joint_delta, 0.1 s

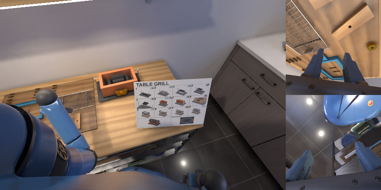R joints -1 -44 143 0 -99 1, 175 -214 870, 0 0 -100, 0 100 0, 94. L joints 51 7 120 -14 -105 28, 317 588 974, 5 44 -90, -100 9 -1, 43. Torso joints 703. Base. Camera 101 17 1620, 57 14 -81, 24 -97 0

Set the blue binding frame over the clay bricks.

R498500500499500501500 L577597386526458517500 B500500500
